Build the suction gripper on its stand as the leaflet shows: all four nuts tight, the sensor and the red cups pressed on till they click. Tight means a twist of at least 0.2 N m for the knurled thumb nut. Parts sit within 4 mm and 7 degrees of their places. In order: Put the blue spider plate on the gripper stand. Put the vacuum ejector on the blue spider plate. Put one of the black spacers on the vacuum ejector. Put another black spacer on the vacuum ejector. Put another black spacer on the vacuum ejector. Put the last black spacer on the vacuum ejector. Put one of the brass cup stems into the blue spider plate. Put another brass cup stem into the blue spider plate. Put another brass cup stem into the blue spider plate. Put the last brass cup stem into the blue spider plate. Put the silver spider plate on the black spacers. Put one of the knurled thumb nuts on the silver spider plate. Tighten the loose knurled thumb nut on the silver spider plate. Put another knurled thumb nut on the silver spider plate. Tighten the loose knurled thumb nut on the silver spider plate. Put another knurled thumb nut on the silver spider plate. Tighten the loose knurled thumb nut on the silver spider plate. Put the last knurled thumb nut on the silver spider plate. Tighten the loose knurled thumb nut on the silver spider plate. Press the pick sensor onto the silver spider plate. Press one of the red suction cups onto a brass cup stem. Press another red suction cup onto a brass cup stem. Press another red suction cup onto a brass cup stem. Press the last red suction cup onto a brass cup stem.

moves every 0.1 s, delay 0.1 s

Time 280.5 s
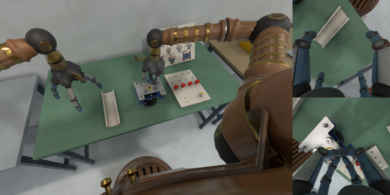C557 R510651384500600500594500535017t500482678i518500678m500519678r481501678e609560360 L411632348500600500530500405196t500610679i610500679m500390679r391500679e339566272

Rr507499497
hold
R500500499i495501498
R500496499
R500494499501493500500
R500496499501475500500i496499498r505500497e498495501
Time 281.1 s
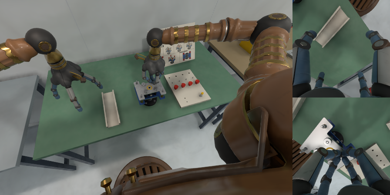C557 R510650383500600500594500534011t500485677i515501676m500515677r484500677e609560360 L411632348500600500530500405196t500610679i610500679m500390679r391500679e339566272

R500497499500460500500t500496502i505499503m501504503r496500502e498495501
R500499499500454500500i505499503m501506503
R500499499500468500500r495500503
R501499499500488500500
hold
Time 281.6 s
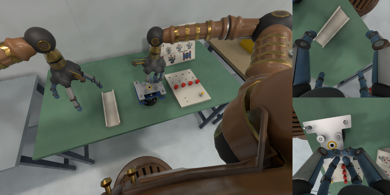C557 R510649383500600500556500583017t500482679i518500678m500519678r481500679e610558360 L411631348500600500530500405196t500610679i610500679m500390679r391500679e339565272

hold
hold
R500499499500495500500
R500499499500490500500
R500499499500488500500
R500499499500488500500
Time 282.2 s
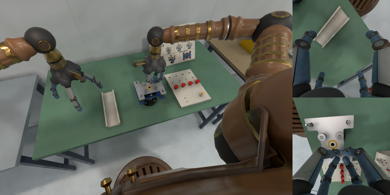C557 R510649383500600500550500587018t500482679i518500679m500519679r481500679e610558360 L411632348500600500530500405196t500610679i610500679m500390679r391500679e339565272

R500499499500489500500
R500500499500488500500
R500500498500476500500e496498502
R500499498500461500500
R500499499500454500500e496498502
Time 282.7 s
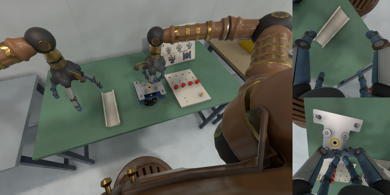C557 R510649383500600500521500598018t500482679i518500679m500519679r481500679e610558360 L411632348500600500530500405196t500610679i610500679m500390679r391500679e339565272

R500499499500454500500
R500499499501454500500
R500499499501454500500e496501502
R501499499500454499500
R500499499500453499500e497497502
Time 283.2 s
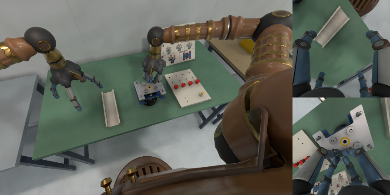C557 R510649383500600500438500578018t500482679i518500679m500519679r481500679e610557360 L411631348500600500530500405196t500610679i610500679m500390679r391500679e339565272

R500500499500453500500
R500499499500454500500e496499502
R500499499500454500500
R500499499500454500500e497501502
R500500499500454500500
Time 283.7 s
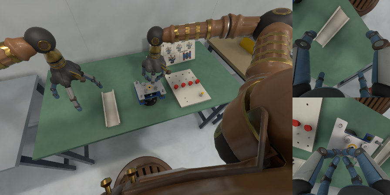C557 R510649383500600500400500499018t500482679i518500679m500519679r481500679e609556360 L411632348500600500530500405196t500610679i610500679m500390679r391500679e339565272

R500499499501454500500e498499501
R500499498501454500500
R500499498500453500500e496499502
R500499499500453500500
R500500499500454500500
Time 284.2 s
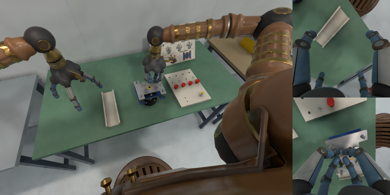C557 R510648383500600500438500421018t500482679i518500679m500519679r481500679e609555360 L411631348500600500530500405196t500610679i610500679m500390679r391500679e339565272

R500500499500454500500e496499502
R500499499501454500500
R500499499501454500500
R501499499500454500500e499502501
R501499499500454500500
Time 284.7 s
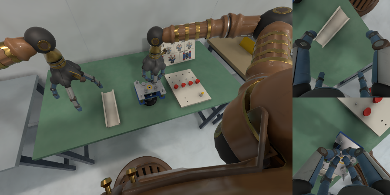C557 R510649383500600500523500403018t500482679i518500679m500519679r481500679e609555360 L411631348500600500530500405196t500610679i610500679m500390679r391500679e339565272

R500499499500454500500e496498502
R500500499500457500500
R500504499500473500500
R500508498500494500500
R500506499501519500500
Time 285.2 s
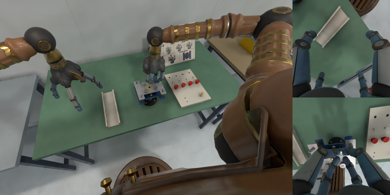C557 R510650384500600500584500446018t500482679i518500679m500519679r481500679e609556360 L411631348500600500530500405196t500610679i610500679m500390679r391500679e339565272

R500504499500539500500e497504502
R500504499500547500500i501501501m499500501e497503502
R500504499500548500500e500505501
R500503499500548500500t500499501m498499501e500506501
R500504499500548500500
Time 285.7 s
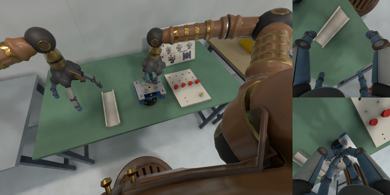C556 R510650384500600500534500406018t500482679i519499679m501519679r481501679e609556360 L411631348500600500530500405196t500610679i610500679m500390679r391500679e339565272

R500504499500548500500e500505501
R500504499500548500500m497499500e500504501
R500504499500548500500e500505501
R500504499500548500500i500502500r500499500e500505501
R500504499500548500500e497506502
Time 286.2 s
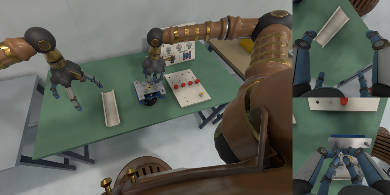C556 R510650384500600500447500415019t500481679i519499679m501519679r481500679e609558360 L411631348500600500530500405196t500610679i610500679m500390679r391500679e339565272

R500504499500548500500t500501499m497499499e497506502
R500504499500548500500e499506501
R500503499500548500500e499507501
R500503499500548500500
R500503499500548500500e500505501
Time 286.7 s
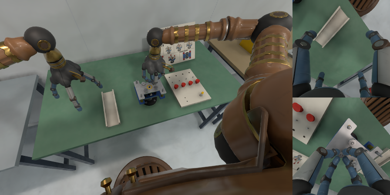C556 R510650384500600500401500489019t500480679i519500679m499519679r481500679e609559360 L411631348500600500530500405196t500610679i610500679m500390679r391500679e339565272

R500503499500548500500
R500503499500548500500t500502499e499507501
R500503499500548501500
R500503499500548501500m500498500e498505501
R501503499500548500500i499501500
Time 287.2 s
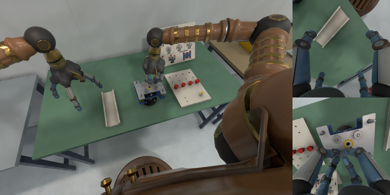C556 R510650384500600500430500571019t500480679i520500679m499519679r480500679e610561360 L411631348500600500530500405196t500610679i610500679m500390679r391500679e339565272

R500503499500548500500
R500503499500549500500t500503499r501500500e499508501
R500503499500548500500i498501499
R500502499500547500500t500501499i499501499m500500499r500500501e499507501
R500499499500534501500t500496499i505501499m500505499r495500500
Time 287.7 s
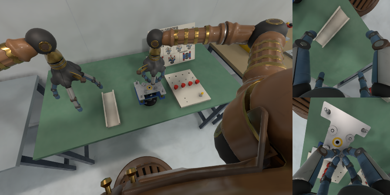C556 R510651384500600500513500599019t500481679i520500679m500519679r480500679e610564360 L411632348500600500530500405196t500610679i610500679m500390679r391500679e339566272

R500494499t500494499i506501499m499506499r494499500
R500493499500490500500m499506500r494499500e499493501
R500495498500470500500t500497501i503499501m500503501r497500500
R500498498500460500500i501499501
R500499499500457500500e496500502
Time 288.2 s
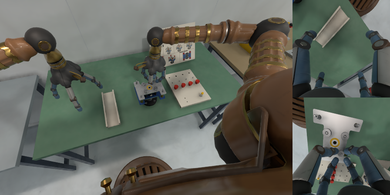C557 R510649383500600500521500598031t500475678i525501678m500525679r474500679e611563359 L411632348500600500530500405196t500610679i610500679m500390679r391500679e339565272

R500499500500457500500t500501500r501500500
R500499499500458500500e496498502
R500501499501470500500
R500502499501488500500
R500503499
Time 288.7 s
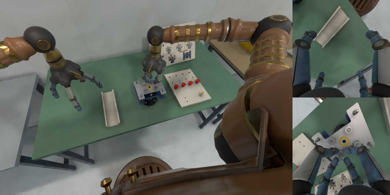C557 R510648383500600500448500586031t500475679i526500679m500526679r475500679e610561359 L411631347500600500530500405196t500610679i610500679m500390679r391500679e339565272

R500506499
R500507499
R500505498
R500503498
R500502499t500501500i498500500m500498500r502500500
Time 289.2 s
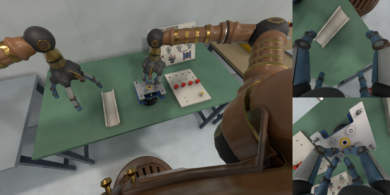C557 R510651383500600500447500585031t500475679i526500679m500526679r475500679e610563360 L411631348500600500530500405196t500610679i610500679m500390679r391500679e339565272

Rt500505500i494500500m500494500r505500500
Rr506500500
Rt500505500i494500500m500494500r506500500
Rt500507496i490500494m500490494r510500494
Rt500516490i476500485m500477485r524500485
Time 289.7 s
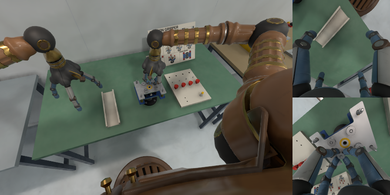C557 R510652384500600500447500585023t500478680i522500680m500521680r479500680e610563360 L411631348500600500530500405196t500610679i610500679m500390679r391500679e339565272

R500500499t500522485i468500477m500469477r532500477
Ri471499480m500472481r529499480
Rt500524484i467498476m501468477r533498476
Ri466498476m502467477r534498476
Rt500525484i466498475r534498475
hold
Rr535497475
hold
R500498498
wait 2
R500498498500507500500i465496475m503466476r535496475
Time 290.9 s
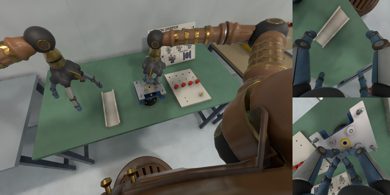C557 R510652383500600500447500585019t500480678i519502678m499518677r481502678e610563359 L411631347500600500530500405196t500610679i610500679m500390679r391500679e339565272

R500498498500515500500e497499502
R500498498500517500500
R500498498500517500500
R500498498500516500500t500525483i464500474m499467476r534493475
R500498498500516500500
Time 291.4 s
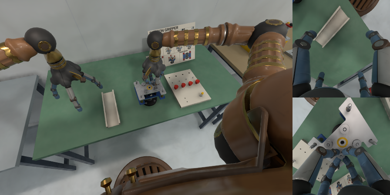C557 R510653383500600500469500595018t500480678i519498678m503518677r482503677e610565359 L411632347500600500530500405196t500610679i610500679m500390679r391500679e339565271

R499498498500515500500i464503474m496467476r534492475
R499498498500514500500e497500502
R499498498500514500500i464505474r534490475
R499498498500514500500
R499498498500513500500m494467476r534489475
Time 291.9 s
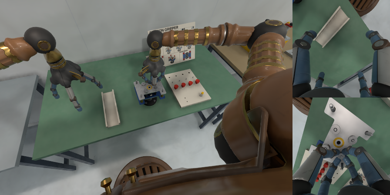C557 R510653383500600500496500600018t500480677i519497678m504518677r482503677e610565359 L411631347500600500530500405196t500610679i610500679m500390679r391500679e339565272

R499498498500512500500
R499498498500512500500i464506474
R499498498500511500500e497499502
R499498498501510500500i464507474m493467477r534488475
R499498498501510500500
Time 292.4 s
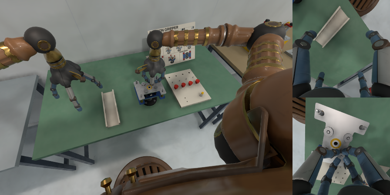C557 R510652383500600500519500598018t500480677i519497678m504518677r482503677e610565359 L411631347500600500530500405196t500610679i610500679m500390679r391500679e339565272

R499498498500510500500
R499498498500509500500i464509474m491467477r534487475
hold
Rt501525484r534486475
hold
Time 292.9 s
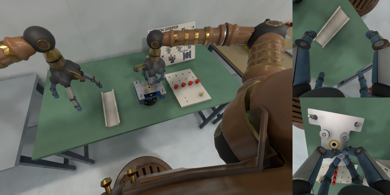C557 R510652383500600500532500595018t500481677i519497678m503518677r482502677e610565359 L411631347500600500530500405196t500610679i610500679m500390679r391500679e339565272

hold
Rt500513493i480504489m496482490r519496489
Rt500500499i499500500m500499500r500501500
R499498499t500499500i501500500m500501500r499501500
Rt500499499i501500499m500501499r499500499
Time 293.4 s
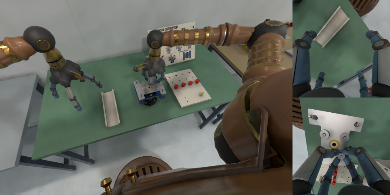C557 R510652383500600500533499595021t500479678i520497679m504520679r480503678e610565359 L411631347500600500530500405196t500610679i610500679m500390679r391500679e339565272

R500499499t500498500i502501499m499501499r499499499
hold
Rt500499500i501500500
Rt500501500
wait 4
R500500499
hold
hold
hold
R500492499
R500485499500498500500t500500499
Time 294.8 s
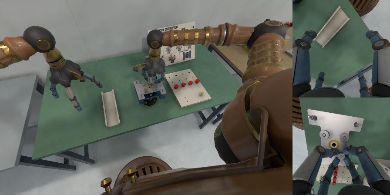C557 R510652383500600500533500594024t500478678i522497678m503522678r478502678e610565360 L411631348500600500530500405196t500610679i610500679m500390679r391500679e339565272

R500488499500484500500e499493501
R500496499500469500500t500499500i502501500m499502500r498499500e499495501
R500500499500462500500t500498502i502502501m498503501r498499501e499499501
R500500499500461500500t500498502i502502501r497499501
R500498499500462500500t500498501r498499501e496496502
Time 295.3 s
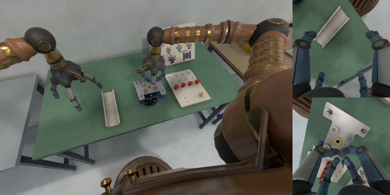C557 R510649384500600500494500600026t500477678i524498678m502523678r477501678e611563359 L411632348500600500530500405196t500610679i610500679m500390679r391500679e339565272

R500499499500464500500m499501500
R500501499500478500500m499501500
R500503499500493500500
R500504499
R500506499
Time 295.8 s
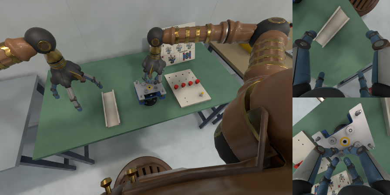C557 R510650384500600500447500585030t500475679i524499679m500525679r475500679e611563359 L411632348500600500530500405196t500610679i610500679m500390679r391500679e339565272

R500506498
R500504498
R500502499
R500501499t500502500i498501500m500498500r502500500
Rt500505500i496501500m500496500r504500500
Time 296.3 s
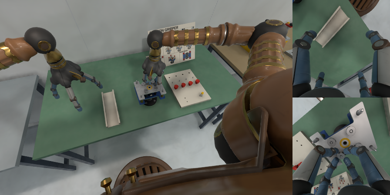C557 R510653383500600500447500585030t500475679i524499679m500525679r475500679e610565360 L411632348500600500530500405196t500610679i610500679m500390679r391500679e339565272

Ri495500500m500496500r505500500
Rt500505500i495500500m500495500r505500500
Rt500501500i499500500m500495500r500499500
Rt500510494i486500492m500486492r514500492
Rt500519489i473500483m500473483r527500483
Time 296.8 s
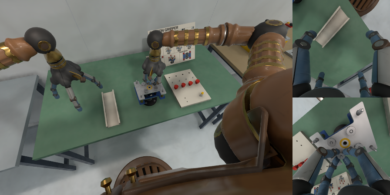C557 R510653383500600500447500585021t500480679i521500679m500521679r479500679e610565360 L411632348500600500530500405196t500610679i610500679m500390679r391500679e339565272

Rt500522486i468500479m500469479r532500479
Rt500522486
Ri471498481
Rm499472481r530498480
R501499499500501500500t500521487
R501499499500508500500
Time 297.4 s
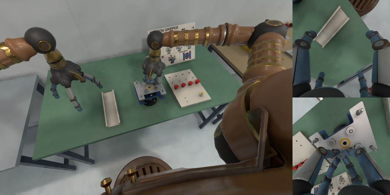C557 R510653383500600500447500585018t500481678i518501678m501518678r481502678e610565360 L411632347500600500530500405196t500610679i610500679m500390679r391500679e339565272

R501499499500515500500
R501499499500517500500e496500502
R500499499500516500500i470500479m497471480r531495479
R500499499500515500500r530494480
R500499499500515500500m495471481
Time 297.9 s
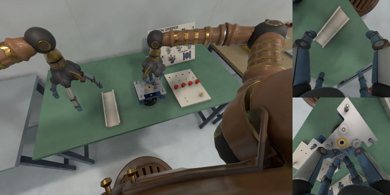C557 R510653383500600500472500596018t500481678i519498678m503519678r481503678e610565360 L411631347500600500530500405196t500610679i610500679m500390679r391500679e339565272

R500499499501514500500i470504480m493472481r529493481
R500499499501512500500m491472481r529491481
R500499499500511500500
R500499499500511500500i470507480m489472481r528488482e496500502
R500499499500511500500
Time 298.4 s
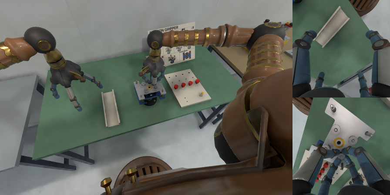C557 R510653383500600500495500600018t500481678i519495678m506518677r482506677e611567359 L411631348500600500530500405196t500610679i610500679m500390679r391500679e339565272

R500499499500509500500i470510480m487472481r528485481
R500499499500505500500
R501499499501502500500t501522486i472512481m486473482r529483480
Rt501522486i473513482m486473482r529482480
R501499499500501500500
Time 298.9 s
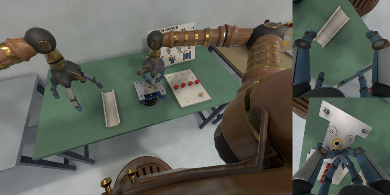C557 R510653383500600500505500600014t500482678i516496676m503516677r482504678e611567359 L411632347500600500530500405196t500610679i610500679m500390679r391500679e339565272

R501499499500500500500
Rt501520487i475513483m488475483r530483480
hold
Rt501521487i476514484m487474483r531482479
Rt501519489i478512486m490477486r530490481
Rt500508496i491504495m496490495r512496494
Rt500500499i500500499m500499500r501500500
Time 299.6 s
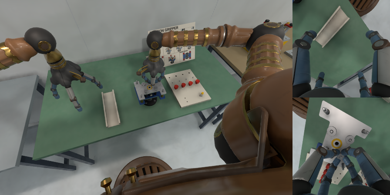C557 R510653383500600500504500600018t500481678i517496677m503518678r479504679e610567360 L411632348500600500530500405196t500610679i610500679m500390679r391500679e339565272

Rt500499499i501500499m500500499r500499499
Rt500499499i501501499m499501499r499498499
Rt500499499i501501499m498502499r498498499
Rt500498500i501502500m498502500r497498500
Ri501502500m498502500
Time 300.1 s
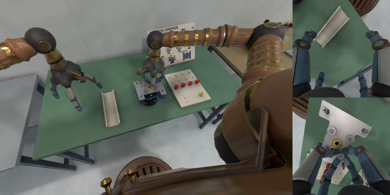C557 R510653384500600500505500600024t500477678i520495677m503521677r477504678e610567359 L411632348500600500530500405196t500610679i610500679m500390679r391500679e339565272

hold
hold
R500491499500501500500i501501500
R501485499500498500500i502502500m499501500r500499500
R501488499500483500500
R500496499500468500500t500499500i502502501m499502501r500498500e497496502
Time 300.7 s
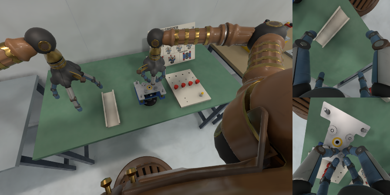C557 R510650383500600500504500600027t500476678i522497677m502522677r475503678e611565359 L411632347500600500530500405196t500610679i610500679m500390679r391500679e339565272

R500499499500462500500i502501501e496496502
R500500499500463500500i502501501m499502501
R500501499500477500500
R500502499
R500504499
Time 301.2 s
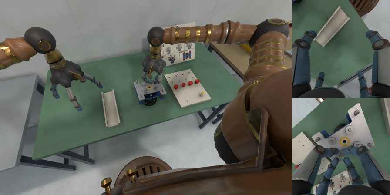C557 R510649384500600500448500585030t500475678i524499678m500525678r475501678e611564359 L411632348500600500530500405196t500610679i610500679m500390679r391500679e339565272

R500506498
R500506498
R500504499
R500503499
Rt500502501i499500501m500498501r502499501
